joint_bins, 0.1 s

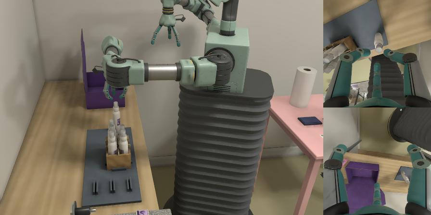R joints 114 70 -85 125 -119 137 97, 342 -343 368, 0 0 -100, 0 100 0, 142, tips 0 -82 147, 71 41 147, -71 41 147. L joints 91 25 -89 97 -125 112 -23, 500 87 221, -1 0 -100, 52 -86 -1, 37, tips 0 26 147, 23 -13 147, -23 -13 147. Torso joints 422. Base. Camera 32 1379 905, 16 -86 -48, -98 -20 3

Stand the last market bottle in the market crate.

128 128 128 128 128 128 128 255 128 128 128 128 128 128 128 128 128 127 128 128 128 128 127 129 67 128 128 128 128 128 128 128 128 128 128 128 128 128
